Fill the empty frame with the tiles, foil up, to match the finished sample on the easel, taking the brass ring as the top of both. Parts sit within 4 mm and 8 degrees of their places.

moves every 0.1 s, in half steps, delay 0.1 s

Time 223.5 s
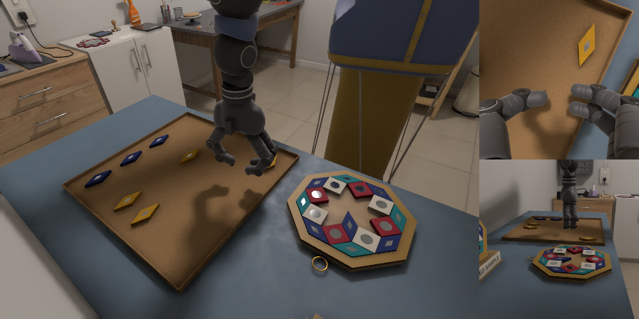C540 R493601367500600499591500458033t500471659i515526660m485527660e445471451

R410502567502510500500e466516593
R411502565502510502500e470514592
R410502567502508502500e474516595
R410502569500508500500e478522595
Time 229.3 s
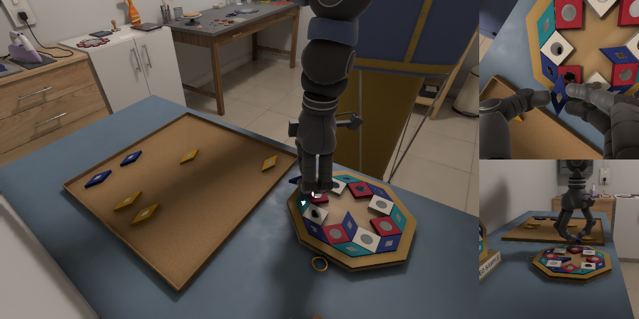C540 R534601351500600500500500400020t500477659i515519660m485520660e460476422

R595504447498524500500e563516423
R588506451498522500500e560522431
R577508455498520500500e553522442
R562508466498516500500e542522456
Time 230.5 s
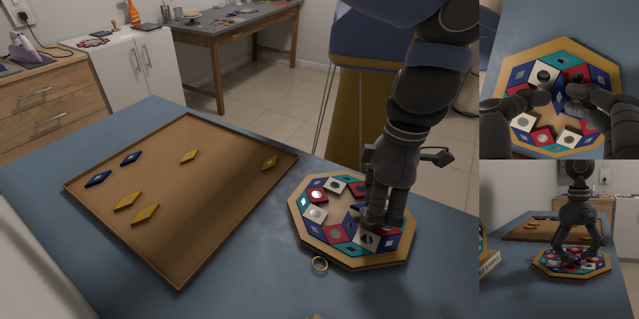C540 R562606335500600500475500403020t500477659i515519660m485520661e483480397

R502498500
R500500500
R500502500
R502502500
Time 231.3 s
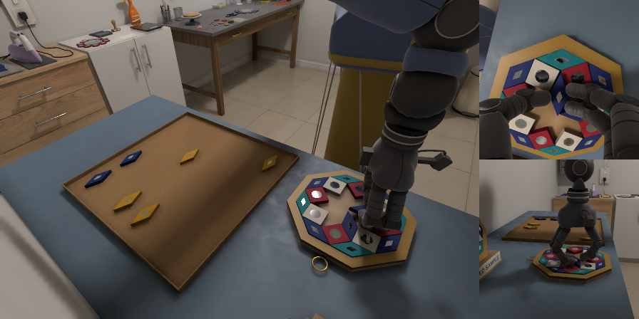C540 R561608335500600500475500403020t500477659i515519660m485520661e483481397

R506502499
R509500498
R508498500
hold
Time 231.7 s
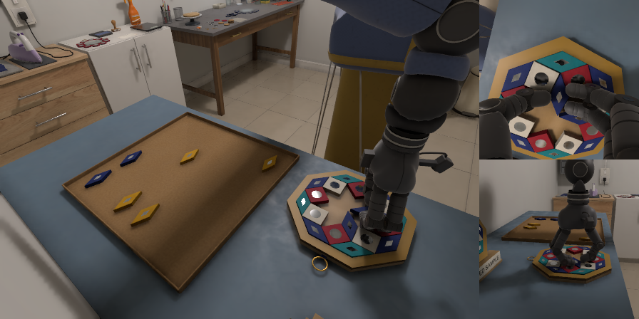C540 R562609335500600500475500403020t500477659i515519660m485520661e483482397

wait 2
Rt500502499m500498499
Rt500501500i500499500m500499500
Rt500499500i500501500m500501500
Rt500498500i500503500m500502500
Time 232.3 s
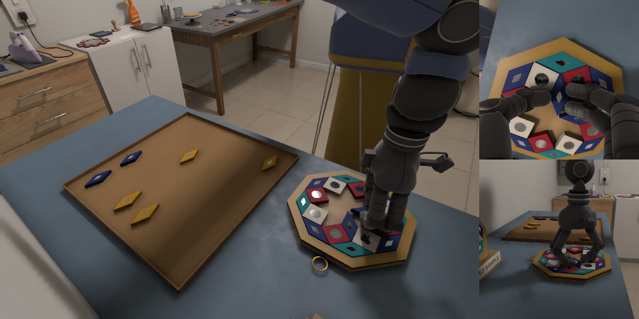C540 R562608335500600500475500403020t500477659i515519660m485520661e484482397

Rt500496500i500504500m500504500
Rt500496500i500507500m500506500
hold
hold
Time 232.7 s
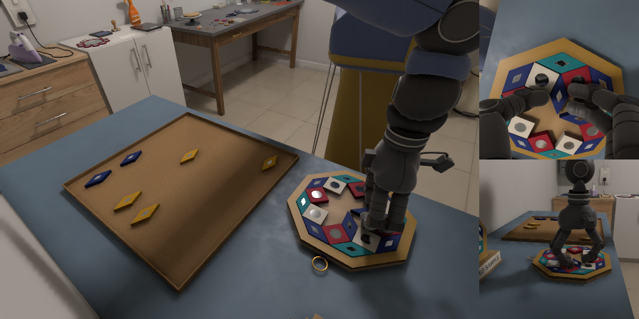C540 R562608335500600500475500403028t500473659i515523660m485524661e484482396

hold
hold
R504496501
R504492501
R502488500500498500500
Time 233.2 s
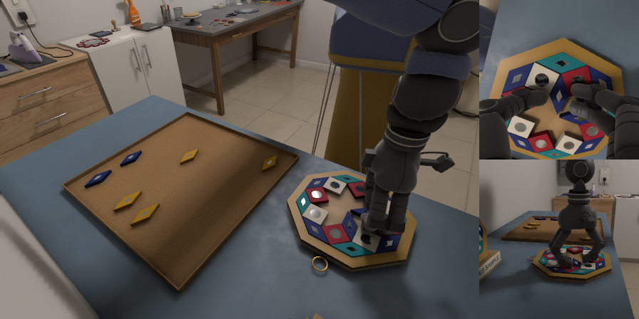C540 R562608335500600500475500403032t500472659i515526660m485526661e484482397

R493480505
R479474510500494500500
R459476518500490500500e469476532
R439480526500484500500
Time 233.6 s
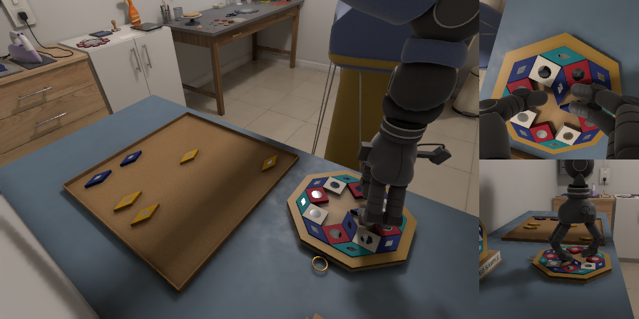C540 R559604336500600500479500402032t500472659i515526660m485526661e482480399

R417482534500480500500
R401486540502476500500
R395490541502474500500e435488574
R395492541502474500500e439484577
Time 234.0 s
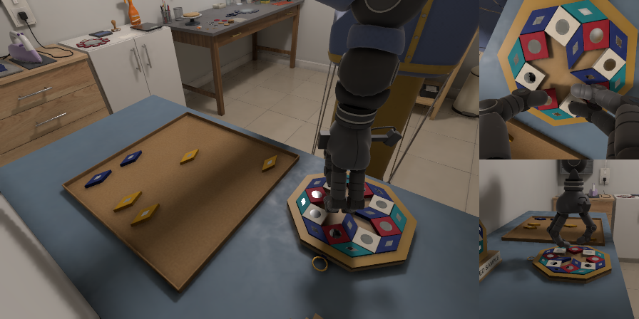C540 R541602343500600500494500400032t500472659i515526660m485526661e470476411

R397494542502474502500e443490576
R397496544500474502500e444494580
R395496543500474500500e448494581
R397498542502474500500e453498578
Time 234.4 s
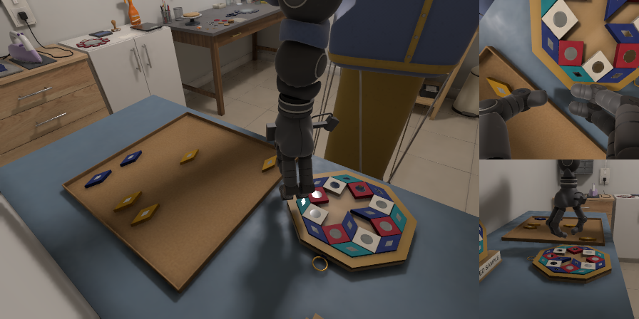C540 R518601352500600499513499401032t500472659i515526660m485526661e457473428

R395498541502474502500e454500580
R397498542500476502500e458500581
R397498544500476500500e463502578
R397500544502474500500e468502573
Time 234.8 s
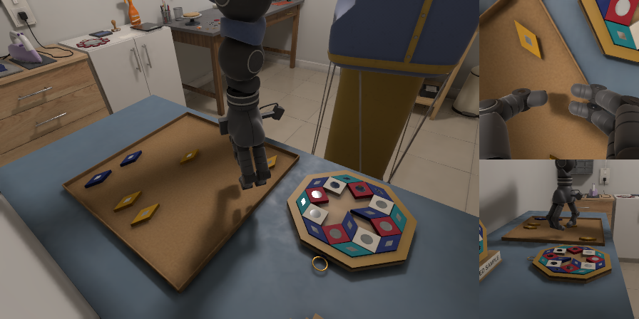C540 R498601359500600499530499405032t500472659i515526660m485526661e447472445

R397500542502474502500e471504571
R397502544502474502500e473506570
R395502541500476502500e475508570
R395502541500476502500e480504565
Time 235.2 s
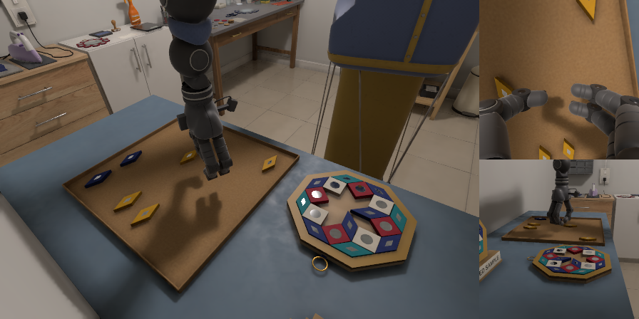C540 R476602368501600500547500412032t500472659i515526660m485526661e441472461

R397502542500474502500e480514563
R397502542502474502500e476538564
R397506544502474502500e479538559
R395508543500474500500e487520552
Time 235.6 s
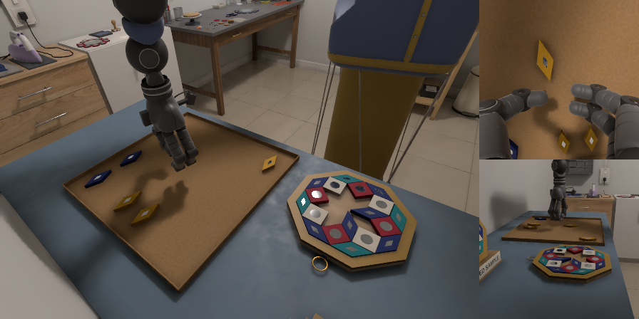C540 R453603377500600500563500422032t500472659i515526660m485526661e436475476

R397508542500474502500
R401508540500476502500
R413512537502478502500
R426512531502482502500
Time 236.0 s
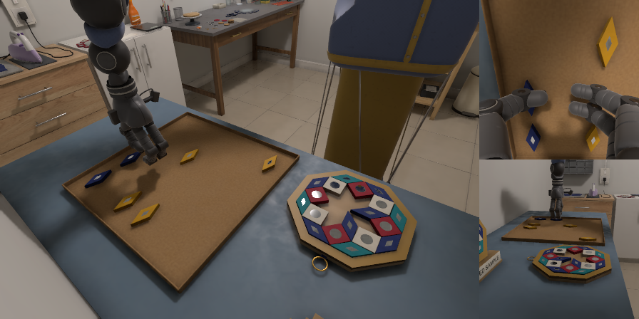C540 R428606387501600500578499437032t500472659i515526660m485526661e434479487

R446512521500486502500e493532513
R464512515500492502500e494532511
R479512510500496502500
R493508505500496502500
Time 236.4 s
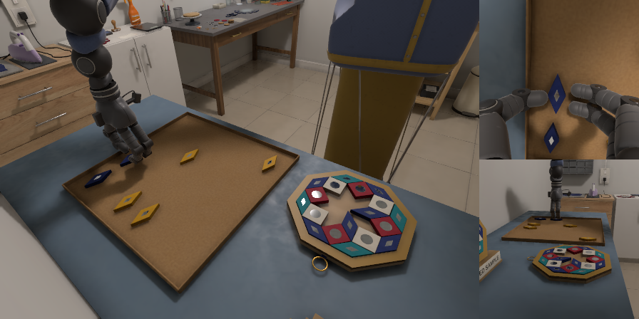C540 R418609391501600500583499444032t500472659i515526660m485526661e432483491

R500504502
R502502500
R504502501
hold
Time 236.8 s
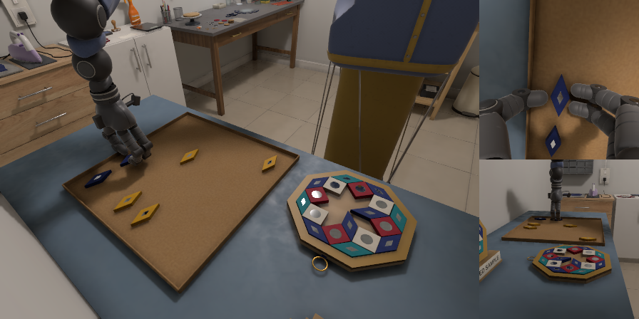C540 R417611391500600500584500445032t500472659i515526660m485526661e432484491

hold
R502496500
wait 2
Rt500507500i500495500m500494500
hold
Ri500495500m500494500
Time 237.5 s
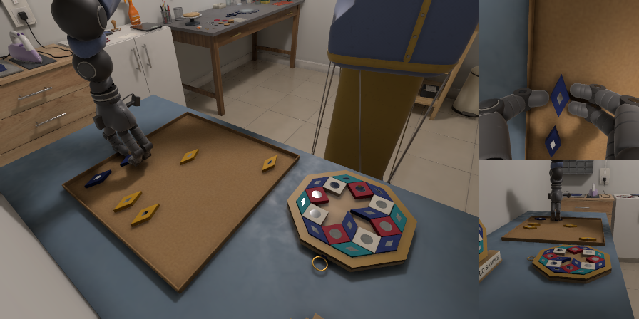C540 R417611391500600500584500445026t500475659i515524660m485524661e432484491

Rt500503500i500496500
Rt500499499i500499499m500498499
Rt500504497i500496498m500494497
Rt500508494i500493496m500491495
hold
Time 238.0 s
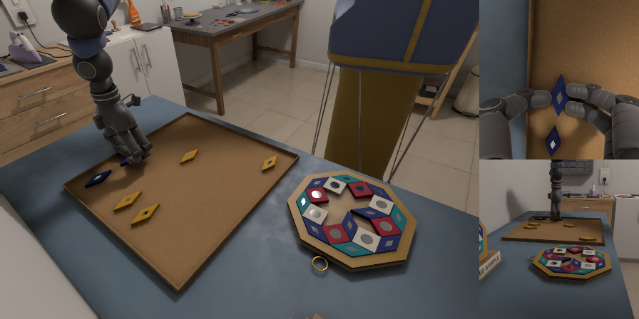C540 R417611391500600500584500445020t500477658i515519659m485521661e432484491

R504494501t500509496i500493498m500490496
R504488501i500494498
R513482497t500508497m500491497
R524476493t500507497i500495498m500492497
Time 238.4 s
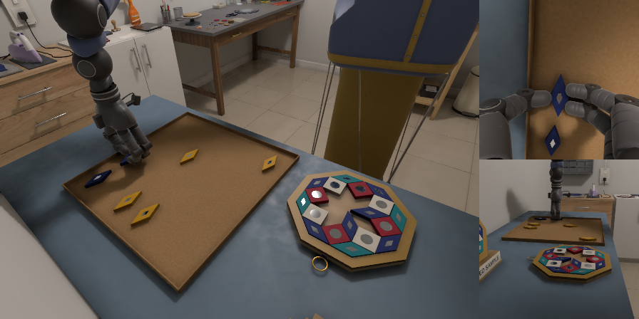C540 R417610391500600500584500445020t500477659i515519660m485520661e432484491

R543474489500498500500i500496498m500493497
R561476482500496500500t500506497m500494497
R579480476500494500500t500505497i500497499e505486475
R596480469500494500500i500498499m500495497
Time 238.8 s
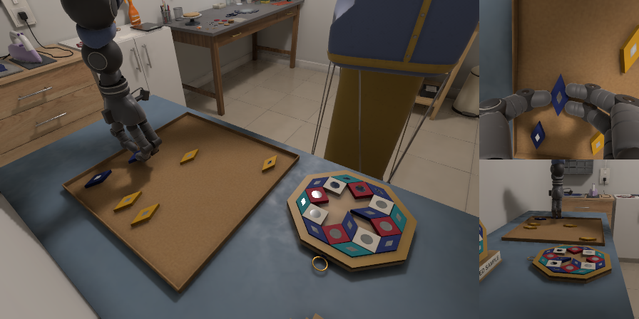C540 R427606388500600500585500447020t500477659i515518660m485520661e433483491

R607482467500492500500t500504498
R611484466500492498500
R609486466500492498500m500495498e509492449
R607490467500494498500e512488441
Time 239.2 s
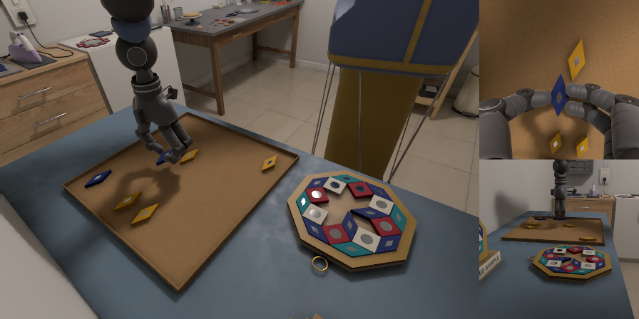C540 R449603381500600500588500452020t500477659i515518660m485520661e434480483

R609490466500492500500e516488436
R611492466500492500500e515496438
R609492466500492498500e518496436
R609494468500492498500e520496433
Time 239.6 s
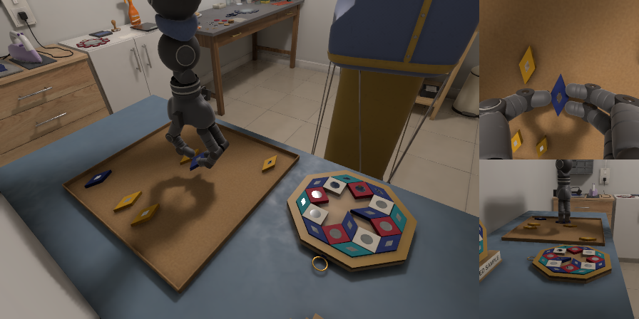C540 R471602374499600500590501456020t500477659i515518660m485520661e437477470

R611492466500492498500e523496429
R611494466500494498500e526498426
R611494466500492498500e531498423
R609496466498492500500e532500425
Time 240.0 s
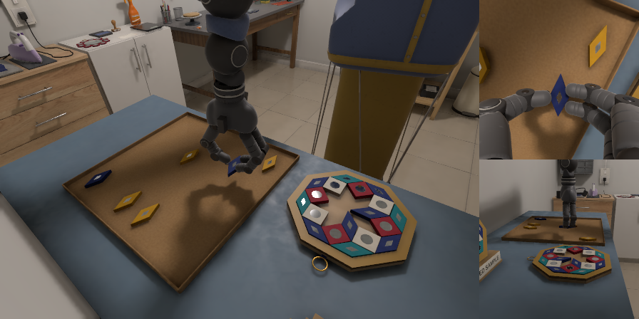C540 R494601367500600501592501461020t500477659i515518660m485520661e443475454

R611498466498492500500e537502422
R611498466500492498500e542502419
R610498464500492498500e544506419
R609498466500494500500e545504422
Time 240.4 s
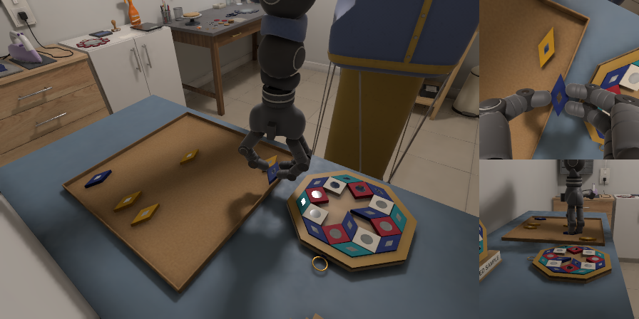C540 R514601360500600500594500466020t500477659i515518660m485520661e451474437

R609502466500494500500e552506419
R609502466500492500500e556506420
R603504469498492498500e554508430
R589506474498494498500
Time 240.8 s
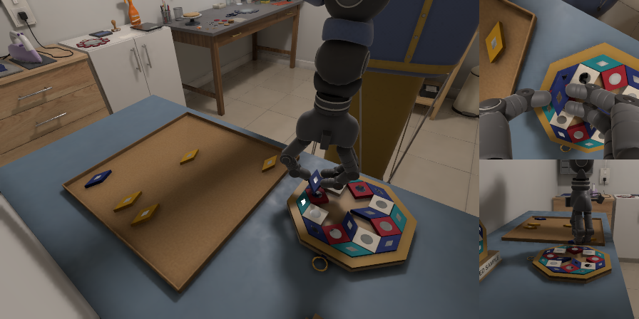C540 R537602353499600501596501471020t500477659i515518660m485520661e464474419

R570510480500496500500
R550512486500496500500
R533512491
R517508495
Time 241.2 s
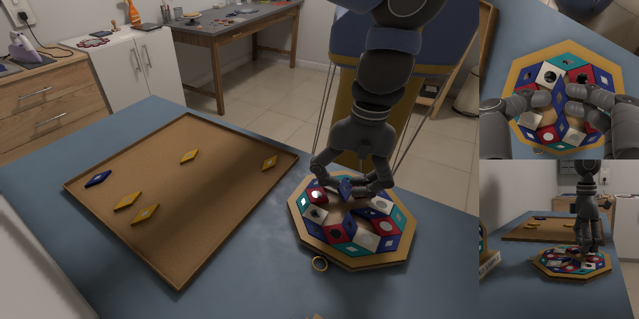C540 R553604348500600501597501475020t500477659i515518660m485520661e473476407

R508506500
R504502501498500500500
hold
R502498500
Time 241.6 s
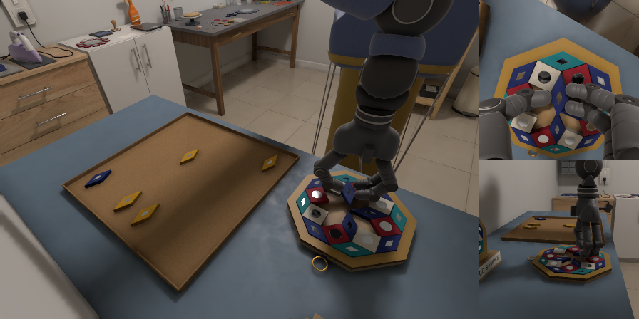C540 R554606348500600500597500475020t500477659i515518660m485520661e474478406

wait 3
R504498501
R504500499
hold
R502502498
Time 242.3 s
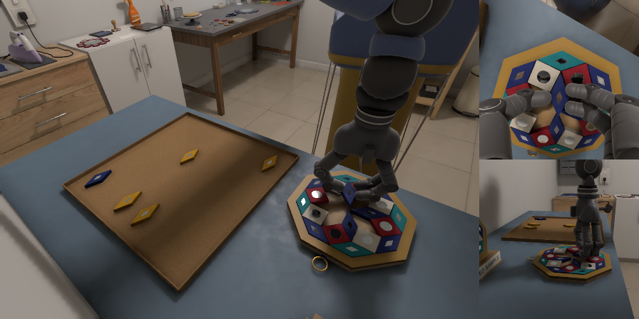C540 R554606347500600500597500475020t500477659i515518660m485520661e474478406

R502504500
R502506500
R502506500
R503504503
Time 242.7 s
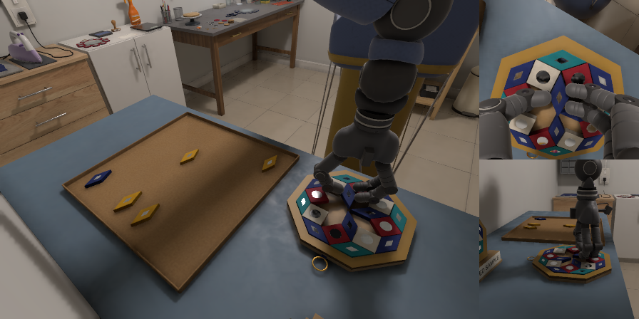C540 R554607347500600500597500475020t500477659i515518660m485520661e474479405

R503502505
R505498507
hold
R503498503
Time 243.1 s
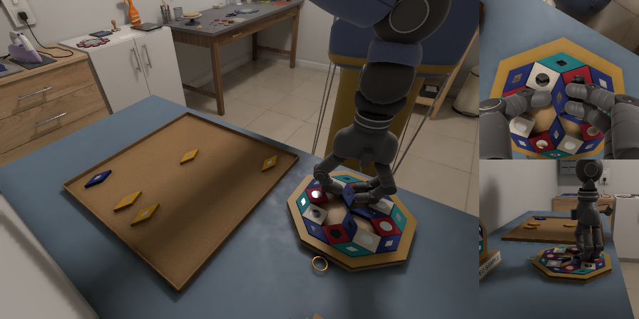C540 R555608348500600500597500475020t500477659i515518660m485520661e474480405

hold
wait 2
Rt500502499i500499499m500498499
Rt500499500i500499500m500499500
Rt500498500i500502500m500502500
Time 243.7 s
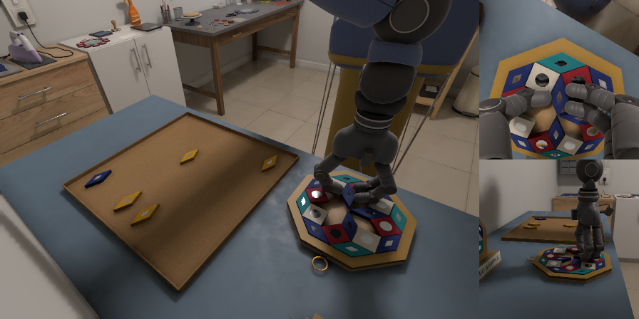C540 R555608348500600500597500475020t500477659i515519659m485520661e474480405

Rt500497500i500503500m500503500
Rt500495500i500507500m500507500
hold
Ri500505500m500503499
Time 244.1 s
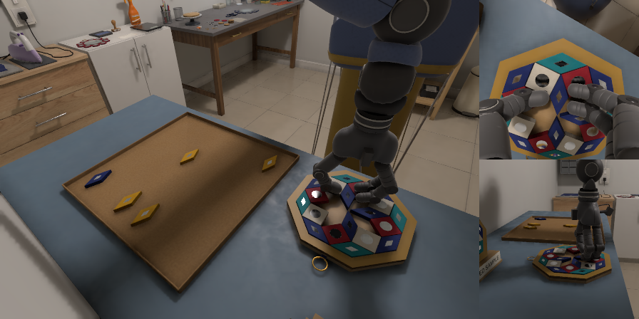C540 R555608348500600500597500475029t500473659i515523660m485525661e474480405

Rt500500499
hold
Rt500501500
R502494502
R502490502
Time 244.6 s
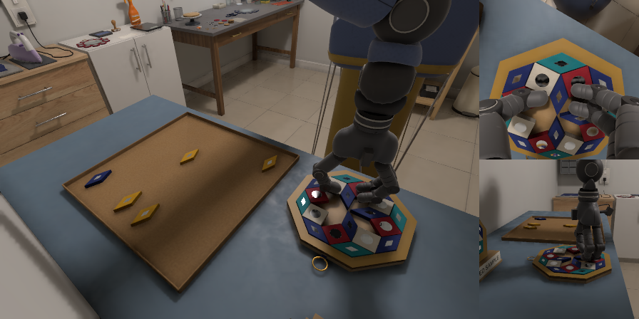C540 R555608348500600500597500475032t500472658i515527660m485526660e474480405

R498484502500502500500
R489476502e494484511
R470474506500502500500
R447476511500504500500
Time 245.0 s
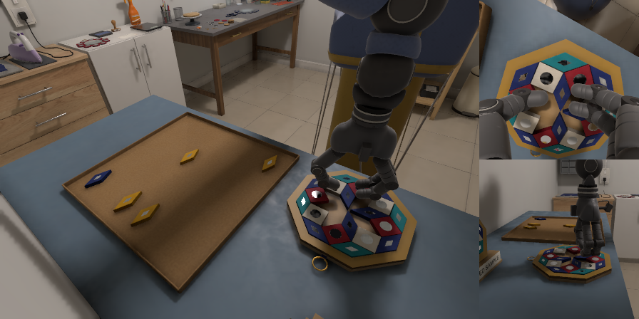C540 R553605348500600500597500474032t500472659i515527660m485526660e473477407

R421482514502506500500
R403484516502508500500e447494565
R394490518500508500500e446494572
R390492518500508502500e445498574
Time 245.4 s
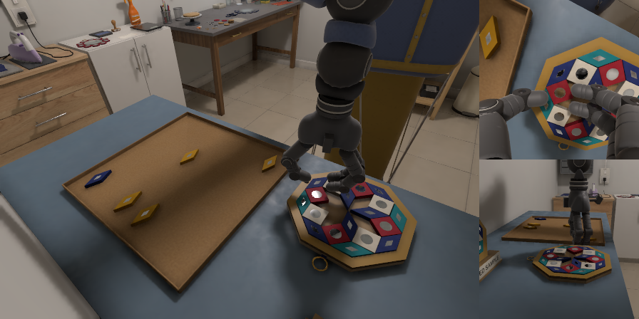C540 R535602351500600500595500470032t500472659i515527660m485526660e464475418

R390492518500508502500e450502573
R390494518500508502500e454502572
R392496518500508500500e459504569
R392496518502508500500e461504567
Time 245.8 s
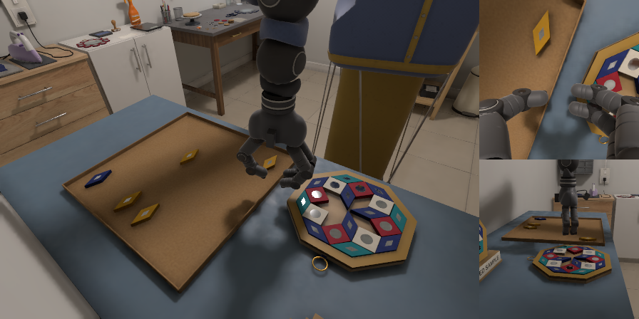C540 R511601355500600500593499464032t500472659i515527660m485526660e453474434

R390498518502508502500e467508560
R392500518500508502500e469510561
R392498518500508502500e471508561
R390498520500508502500e476508554
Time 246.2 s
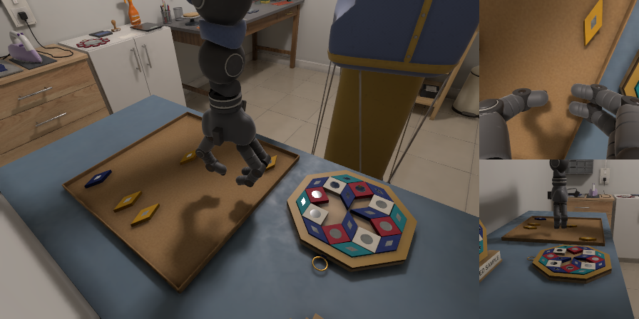C540 R488601358501600500591499459032t500472659i515527660m485526660e446475448

R390500518500508502500e479510549
R390500518500508502500e480512547
R390502520500508502500e483514539
R390502518500508502500e487510534
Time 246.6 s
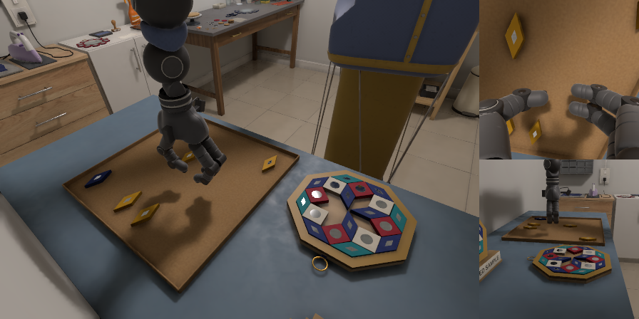C540 R467602361501600500589499454032t500472659i515527660m485526660e441476459

R392504518500508502500e490510527
R390502518500508502500
R392502518500508502500
R392504518502508502500
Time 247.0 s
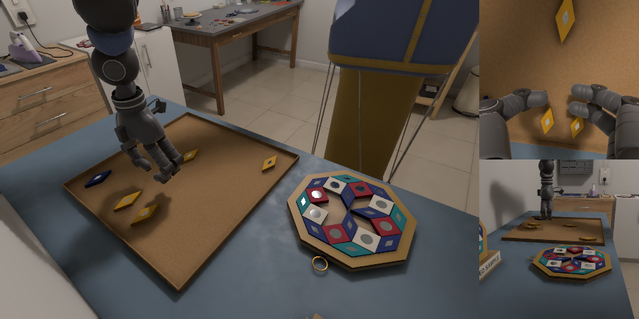C540 R440603365501600500586499449032t500472659i515527660m485526660e438478467

R392508518502508502500e497512503
R392510518500508502500e498512500
R399510515500508502500
R413512516500506502500
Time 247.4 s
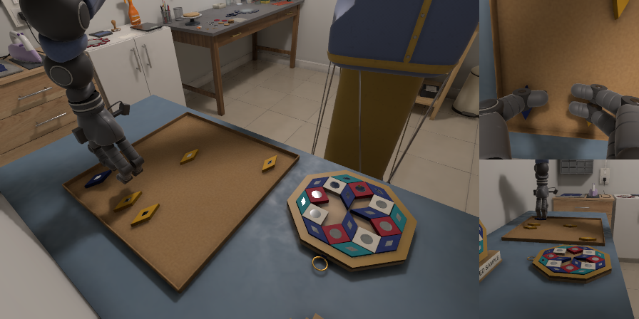C540 R416605369501600500583499444032t500472659i515527660m485526660e437480469

R434512511499504504500
R453512508499504504500
R472510504
R487510501
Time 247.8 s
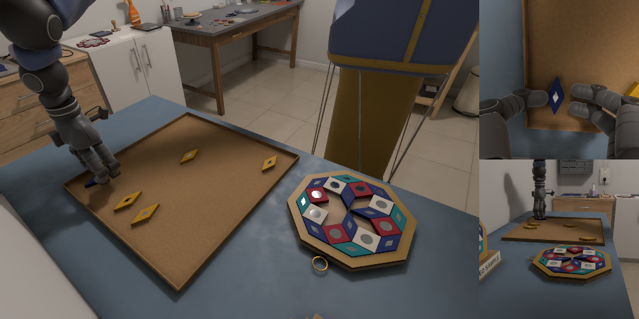C540 R403609371501600500581500441032t500472659i515527660m485526660e437483468

R498506500
R502504500
R502502500
hold
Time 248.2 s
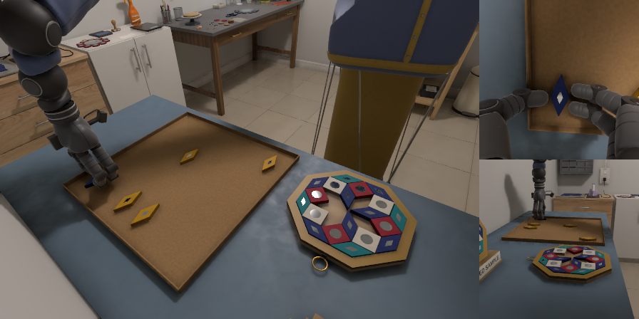C540 R402611371500600500581500441032t500472659i515527660m485526660e436485468

hold
hold
Rt500505500i500496500m500495500
hold
Ri500496500m500495500
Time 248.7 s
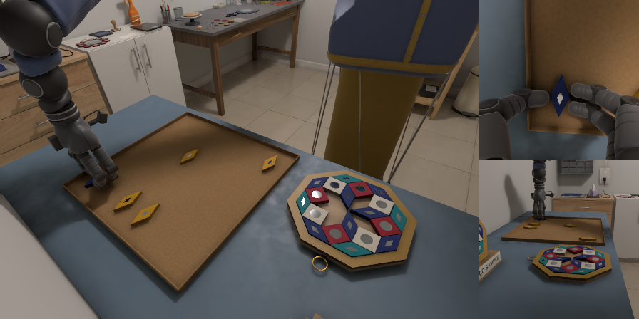C540 R402611371500600500581500441030t500473659i515526660m485525660e436485468

Rt500503500i500496500m500496500
Ri500496500m500497500
Rt500498500i500501501m500499500
Rt500503498i500498499m500496498
Rt500507495i500495497m500493496
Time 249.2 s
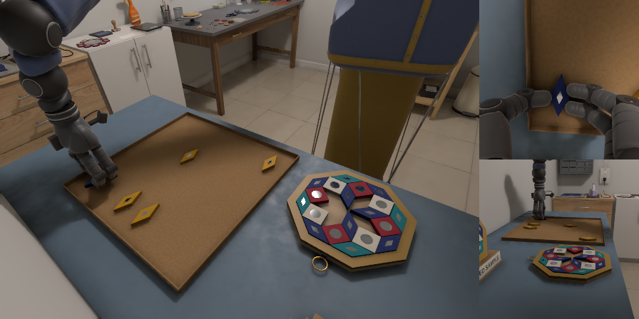C540 R402611371500600500581500441021t500477659i515520660m485521660e436485468

R504494501t500511494i500491496m500490495
R506488501t500510496i500493498m500490496
R513482499500504500500i500494498
R525476497500506500500t500509496m500491496e503490497
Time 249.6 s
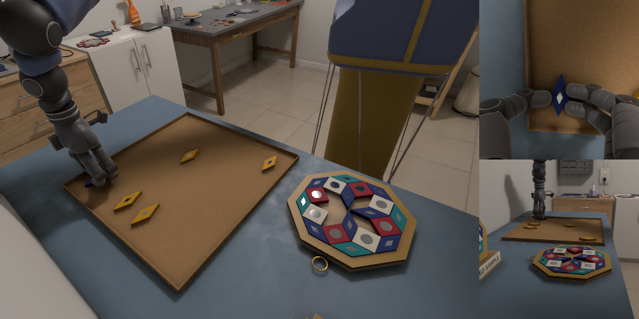C540 R402611371500600500581500441020t500477658i515519659m485520660e436485468

R543474491500510500500t500508496i500495498
R562474487500514500500t500507496i500496498m500492496
R583478483500520500500t500506497m500493497
R600480480500524500500i500497498
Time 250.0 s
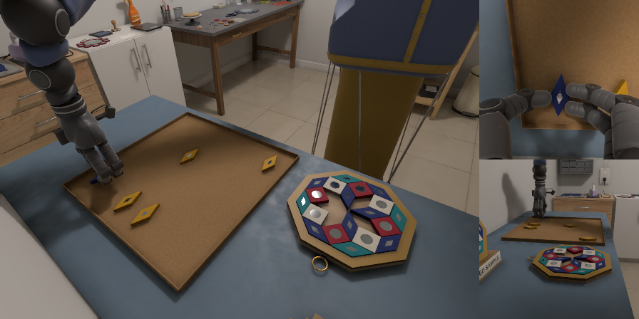C540 R410606369500600500576500435020t500477659i515519659m485520661e437482469

R609482476500526500500e505496485
R611486477500526498500t500505497m500494497e507496477
R615486477500526498500i500497499e508500471
R615488477500526498500e506508473
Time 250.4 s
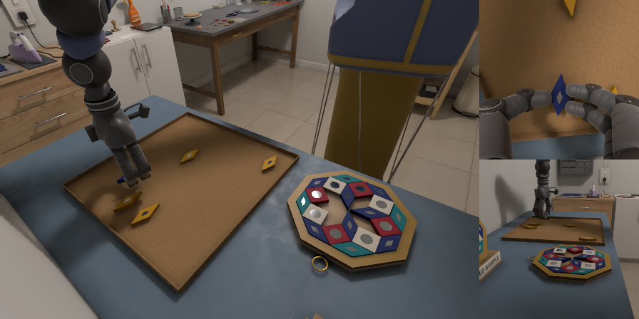C540 R431603365499600500563500423020t500477659i515519659m485520661e437481467

R613490477500526498500e509506465
R614492475500526498500e510506463
R614492475500526500500e513506456
R616492475500528500500e516504452
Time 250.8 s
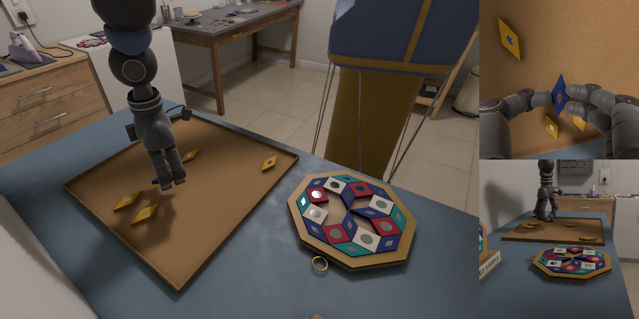C540 R452602360500600500549500413020t500477659i515519659m485520661e439481461

R614494475500526498500e519502449
R613496477500526498500e527482442
R611494477498526498500e529478443
R613494477498526500500e529492441
